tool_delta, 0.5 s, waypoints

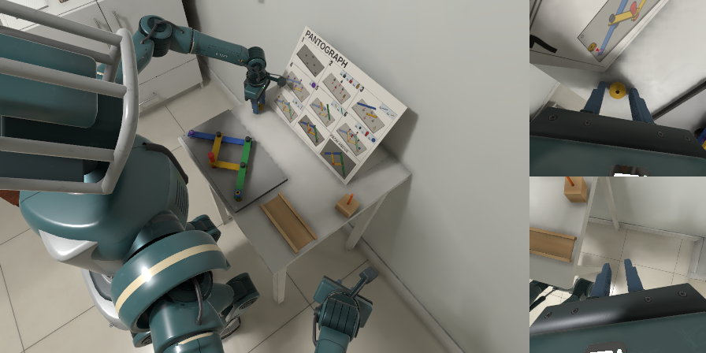R 161 813 161, 26 87 43, 86 -1 -51, 24. L -53 913 826, 0 100 0, -42 0 -91, 42. Base. Camera 928, -3 87 50, 100 4 0

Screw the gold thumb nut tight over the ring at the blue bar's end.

R500500500500500499500 L499501497500500499481 B500500500
